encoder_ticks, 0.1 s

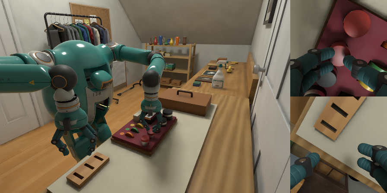R joints 61 92 -49 118 96 -86 4, 380 -361 163, -1 0 -100, 78 62 0, 54, tips 0 -36 145, 12 35 146, -12 35 146. L joints 95 22 -77 75 -93 84 -85, 476 -47 96, 0 0 -100, -92 -39 0, 12, tips 0 15 145, 12 -14 147, -12 -15 146. Torso joints 475. Base. Camera 775 -608 508, -47 80 -37, 87 50 -2
2747,3094,1486,3391,3139,1070,2097,54,0,-36,145,12,35,146,-12,35,146,3123,2300,1169,2905,991,3008,1083,12,0,15,145,12,-14,147,-12,-15,146,475,0,0,2048

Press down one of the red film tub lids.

2747,3094,1486,3391,3139,1070,2097,54,0,-36,145,12,35,146,-12,34,146,3119,2300,1166,2905,988,3005,1082,13,0,16,145,12,-14,147,-12,-15,146,475,0,0,2048
